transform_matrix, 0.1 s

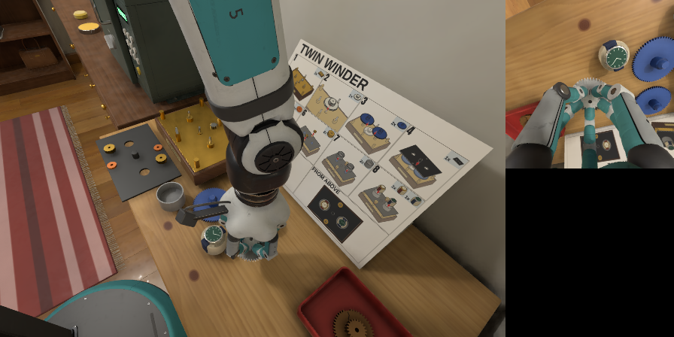R 505 -68 78, 1 0 -100, 90 44 0, 23, tips 0 -19 147, 18 -6 147, 12 16 147, -11 15 147, -18 -6 146. Camera 396 -240 505, 33 57 -76, 89 -45 5
matrix: -0.436 0.900 0.006 0.505 0.900 0.436 -0.003 -0.068 -0.005 0.004 -1.000 0.078; gripper: 0.023; thumb: 0.000 -0.019 0.147; index: 0.018 -0.006 0.147; middle: 0.012 0.016 0.147; ring: -0.011 0.015 0.147; little: -0.018 -0.006 0.146

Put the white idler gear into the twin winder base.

matrix: -0.436 0.900 0.002 0.508 0.900 0.436 -0.001 -0.024 -0.002 0.001 -1.000 0.110; gripper: 0.008; thumb: 0.000 -0.009 0.142; index: 0.004 -0.001 0.140; middle: 0.005 0.004 0.140; ring: -0.003 0.003 0.140; little: -0.007 -0.001 0.140
